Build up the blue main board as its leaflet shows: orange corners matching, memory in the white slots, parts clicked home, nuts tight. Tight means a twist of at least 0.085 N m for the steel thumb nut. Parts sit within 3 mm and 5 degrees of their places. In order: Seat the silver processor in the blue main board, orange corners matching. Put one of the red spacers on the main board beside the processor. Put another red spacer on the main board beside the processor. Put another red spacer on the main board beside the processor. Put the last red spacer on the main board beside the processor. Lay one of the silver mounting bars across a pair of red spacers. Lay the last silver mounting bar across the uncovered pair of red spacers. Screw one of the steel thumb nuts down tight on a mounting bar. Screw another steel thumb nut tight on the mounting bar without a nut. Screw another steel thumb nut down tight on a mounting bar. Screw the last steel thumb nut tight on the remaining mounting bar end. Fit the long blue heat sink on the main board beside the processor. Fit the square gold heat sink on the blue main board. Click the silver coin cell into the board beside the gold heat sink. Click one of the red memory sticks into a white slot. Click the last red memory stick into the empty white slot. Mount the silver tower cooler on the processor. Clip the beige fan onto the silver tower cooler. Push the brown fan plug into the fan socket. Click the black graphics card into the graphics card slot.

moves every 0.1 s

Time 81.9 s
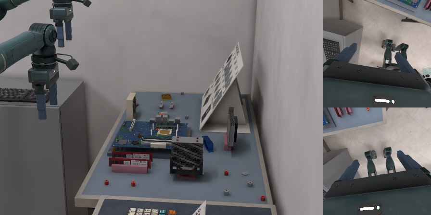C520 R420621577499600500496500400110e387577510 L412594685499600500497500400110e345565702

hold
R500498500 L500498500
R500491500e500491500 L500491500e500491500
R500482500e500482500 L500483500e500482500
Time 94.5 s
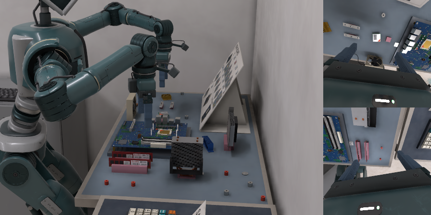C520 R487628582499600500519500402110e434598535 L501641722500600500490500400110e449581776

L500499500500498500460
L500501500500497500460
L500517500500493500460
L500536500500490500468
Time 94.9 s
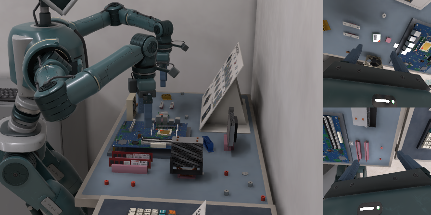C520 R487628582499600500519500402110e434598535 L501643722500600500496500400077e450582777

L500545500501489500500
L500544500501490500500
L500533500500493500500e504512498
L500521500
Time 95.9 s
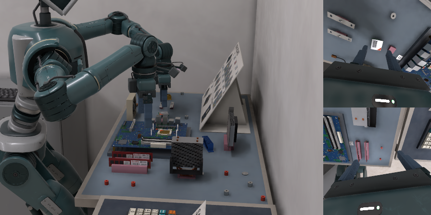C520 R487628582499600500519500402110e434598535 L501663722501600501511501401054e452590776

L500508501500498501500
L501516502500497501500
L500521501500498500500
L500521501
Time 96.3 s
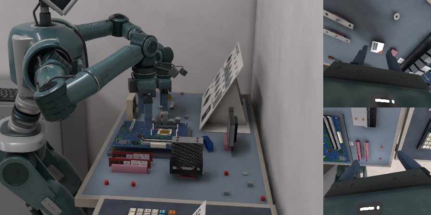C520 R487629582499600500519500402110e434598535 L501669723500600501513501401054e453593775

L500517500
L500511500
L500506499
L500502500
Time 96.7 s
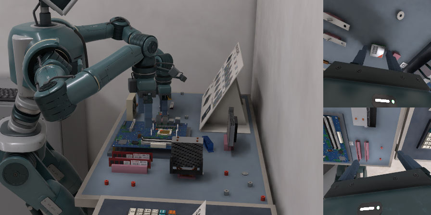C520 R487628582499600500519500402110e434598535 L501674722500600501514501401054e453596775

hold
hold
L500500500500500500460
L500500500500500500460
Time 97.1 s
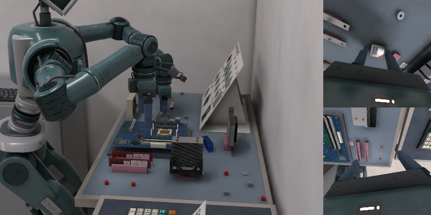C520 R487628582499600500519500402110e434598535 L501674723500600501514501401045e453596775

L500500500500500500460
L500500500500500500460
hold
hold
L500491497500502500500
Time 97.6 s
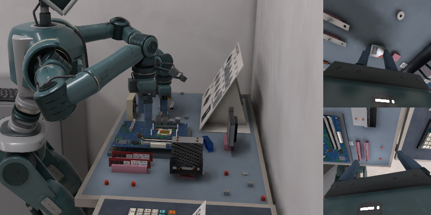C520 R487628582499600500519500402110e434598535 L501674723500600501514501401039e453596775

L500482492500506500500
L501474478500517500500e508485489
L501472465500529500500e514485481
L501473456500536501500e518488474
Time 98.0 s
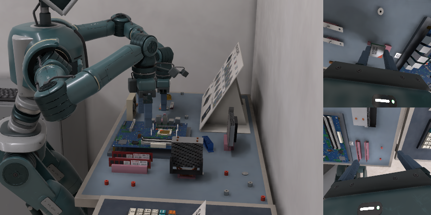C520 R487628582499600500519500402110e434598535 L501665714501600501489501401039e456591771

L501476453500539501500e519490470
L501482452500540500500e519494467
L501487452500540500500e518496465
L500494453500539500500
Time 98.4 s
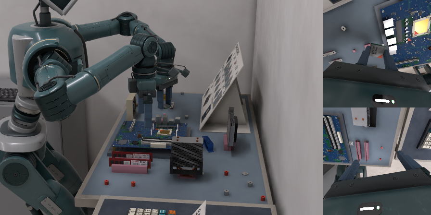C520 R487629582499600500519500402110e434598535 L502657694500600501436501423039e465588757

L501498452500539500500
L501505452500540500500
L501510454500539500500
L500515454499539499500e509511460
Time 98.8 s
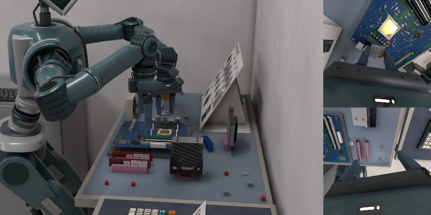C520 R487628582499600500519500402110e434598535 L503658674499600502404500471039e471592740

L500518458499535499500e506512463
L500518471500525500500e503512473
L500515485500513500500e502510483
L501509494
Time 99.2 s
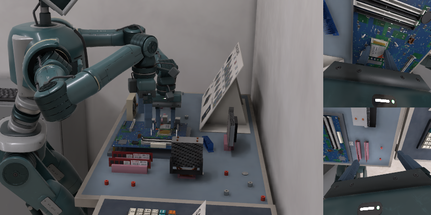C520 R487628582499600500519500402110e434598535 L503665661500600502400500508039e473596728

hold
L500500500500500500500
hold
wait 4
L499503501
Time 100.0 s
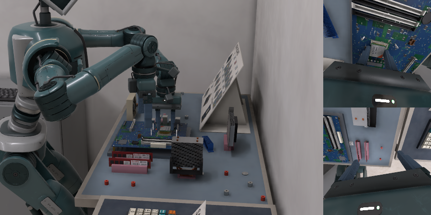C520 R487629582499600500519500402110e434598535 L503666660500600501400500509039e473597727

L498505501
L498506501
L499505501
hold
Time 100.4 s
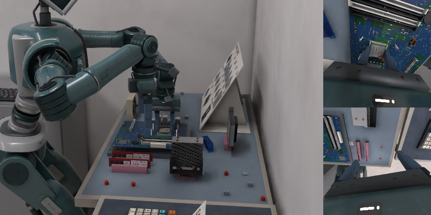C520 R487628582499600500519500402110e434598535 L502668661500600501400500509039e473598728

L500501500
hold
hold
R499498500500500500460 L500500500500500500510
R498499499500500500460 L500500500500500500509
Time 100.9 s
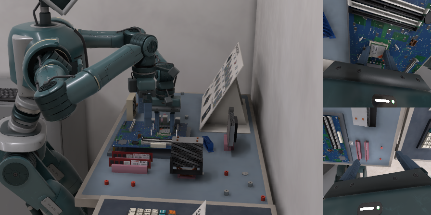C520 R487628582499600500519500402100e434598535 L502668661500600501400500509044e473598728

R495514496500501500460
R492532494500501500460 L500499500
R491543493500501500460 L500493500
R490547492500501500460 L500485504
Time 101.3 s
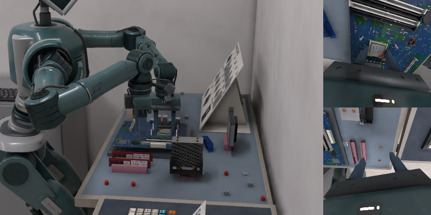C520 R484642580499600500518500402064e428603534 L502666661500600501400500509048e473598728

R490547492500501500460e476519499 L499479516
R490547493500501500467e478515500 L497476529
R492544494e481504499 L497475539
R493538495e485500499 L497476544
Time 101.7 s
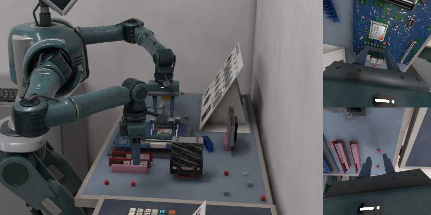C520 R480661577499600500517500401028e419608534 L501656674500600501400500509048e471592739

R495529496e490500499 L496478547
R497518498500501499500e495498500 L496480548
R499509499 L496484549
L496487550e479492540
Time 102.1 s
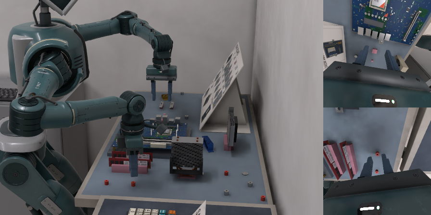C520 R479668576499600500516500401027e417608534 L499649695500600501400500509048e464587758

L496490551e476492539
L496493551
L496497551
L496501551
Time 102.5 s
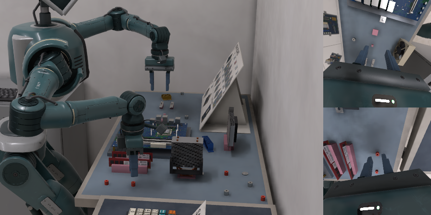C520 R479668576499600500516500401027e417607534 L497646716500600501400500509048e453586774

L496504548
L496506542501500500500e476503523
L498508529e483502515
L499508517e491504508
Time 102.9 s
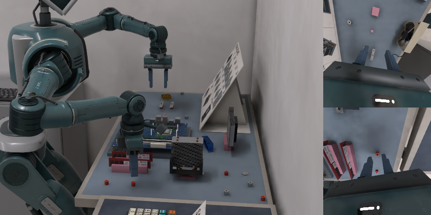C520 R478668576499600500516500401027e417607534 L495649732500600501400500509048e443588784

L500506508e495501504
Le499501501
hold
hold
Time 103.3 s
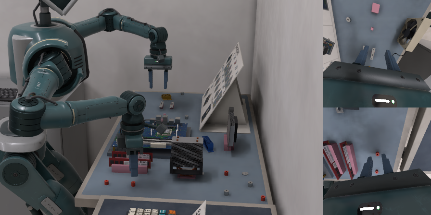C520 R479668576499600500516500401027e417608534 L496650733500600501400500509048e442589785

R500507499
R499514499
R499517499e505492500
R500517500501500500500e505489499
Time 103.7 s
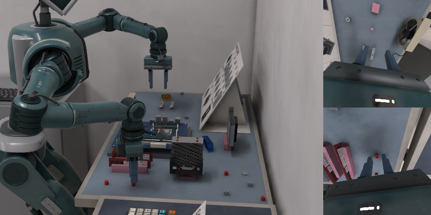C520 R478674576499600500516500401027e417606534 L496650733500600501400500509048e442589785

R500514500e506491500
R501510500500500500500
R500505500
hold
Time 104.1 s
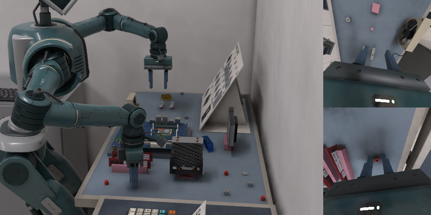C520 R478678575499600500516501401027e420603534 L496650733500600501400500509048e442589785

hold
hold
R500500500500500500473
hold
hold
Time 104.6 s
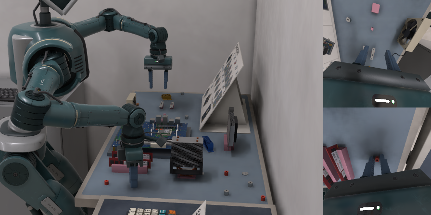C520 R478678576499600500516501401014e419603534 L496650733500600501400500509048e442589785

hold
hold
hold
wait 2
R500492500
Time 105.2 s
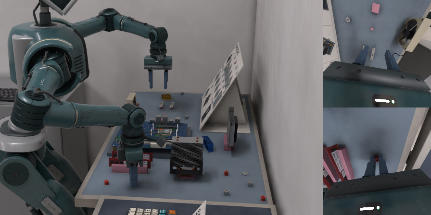C520 R478677575499600500516501401011e419603534 L496650733500600501400500509048e442589785

R501483502
R502476513500499500500
R503474525
R505475537500498500500 L500500500
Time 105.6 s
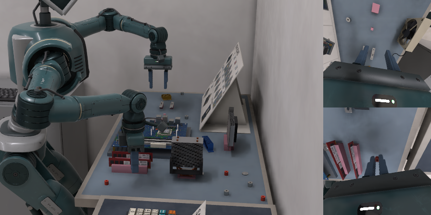C520 R479667583499600500517501401011e422603534 L496650733500600501400500509048e442589785

R506478544500497500500
R507481548500497501500
R507482549501497500500
R507484550501497500500
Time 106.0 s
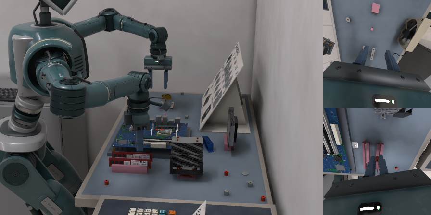C520 R482659603499600500521500402011e442597538 L496650733500600501400500509048e442588785

R507486551501497500500e554479525
R508489551e554478532
R508492551500498500500e551480536
R507495552501497500500e548484542
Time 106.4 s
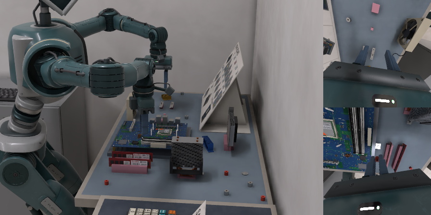C520 R485655625499600500525500403011e465588551 L496649733500600501400500509048e442589785

R507497553501497500500
R508500552501497500500
R508503552501497500500
R508505551501497500500
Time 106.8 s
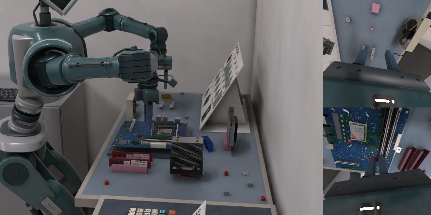C520 R488655647498600500529501404011e482584571 L495650733500600501400500509048e442589785

R508507551501497499500e525499551
R507509548500497499500e520499547
R506510541
R504511528501499500500
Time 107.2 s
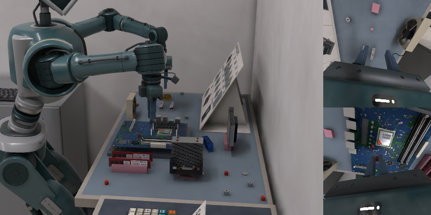C520 R490659667499600500532500405011e491585592 L495650733500600501400500509048e442589785

R503512513501499500500
R502508503
hold
hold
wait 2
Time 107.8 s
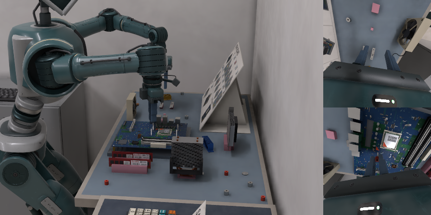C520 R491662668499600501533501405011e492587595 L495650733500600501400500509048e442589785

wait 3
R501503499
R502505499499500500500
R501506499
R500506500
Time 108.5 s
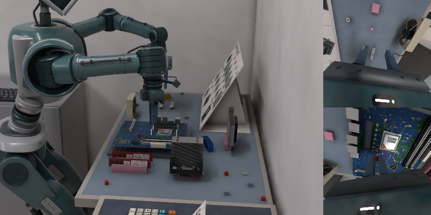C520 R491663668499600500533500405011e492588596 L495650733500600501400500509048e442589785

hold
hold
hold
R500506500
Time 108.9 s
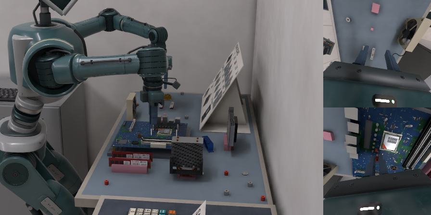C520 R491665668499600500533500405011e492588596 L495650733500600501400500509048e442589785

R500512500
R500513500
R500510500
hold
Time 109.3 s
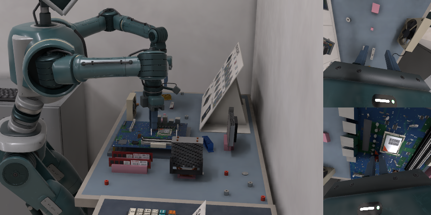C520 R491669668499600500533500405011e493591596 L495650733500600501400500509048e442589785

R500502500
R500500500
hold
R500500500500500500510
R500500500500500500508
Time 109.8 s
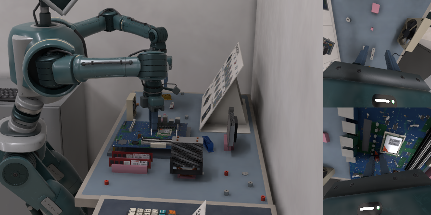C520 R491670668499600500533500405019e493591596 L495650733500600501400500509048e442589785

hold
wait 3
R500498500
R500492500
R499486498
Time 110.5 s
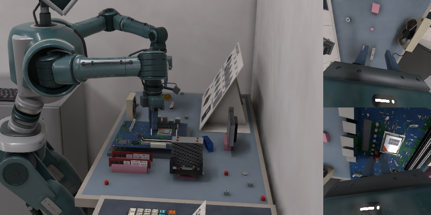C520 R491668668499600500533500405019e493591596 L495650733500600501400500509048e442589785

R495482487500502501500
R490481473499504503500
R486481462499505504500
R483482455498506505500e482489457
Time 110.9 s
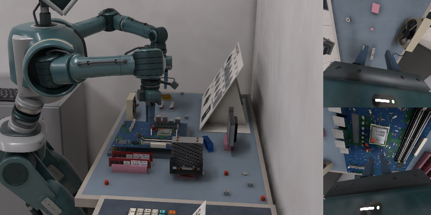C520 R488660658496600499528500404019e489587585 L496650733500600501400500509048e442589785

R481484453498506505500e478491455
R481487451498507505500e473496452
R481491450499507506500e468502452
R480493449499507506500e463505453
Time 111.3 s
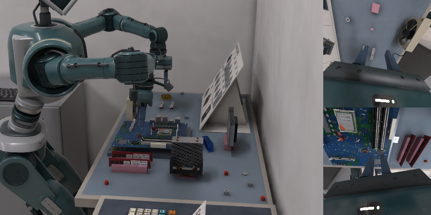C520 R480654637488599498519501402019e478585565 L495650733500600501400500509048e442589785

R480496449498507506500
R480499450498507506500
R480503449499507506500
R481506450499507506500
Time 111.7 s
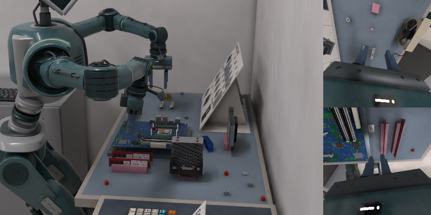C520 R472653616480598499508501400019e459590546 L496650733500600501400500509048e442589785

R481510450499507506500
R481512450499506506500
R481515451499506506500
R482518452499507506500
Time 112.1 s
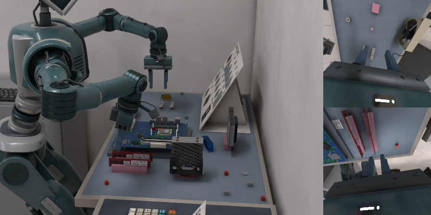C520 R464658595472596501499501400019e433599535 L495650733500600501400500509048e442589785

R483519456499506506500e451516494
R485518462499505505500
R490516472499504503500
R494513484499502502500
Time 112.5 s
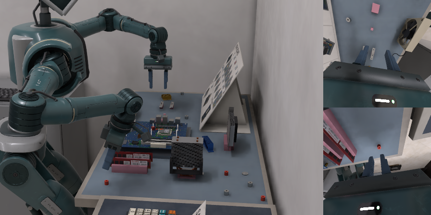C520 R458665579466594503490500400019e416605534 L495650733500600501400500509048e442589785

R498508493
hold
R500500500500500500500
hold
R500500500500500500508
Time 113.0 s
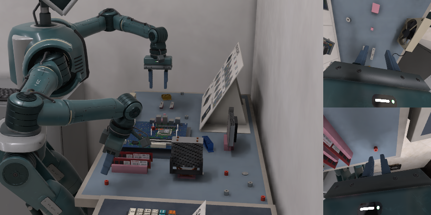C520 R457667578465594503490500400019e415604534 L495650733500600501400500509048e442589785

hold
hold
hold
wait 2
R500506500
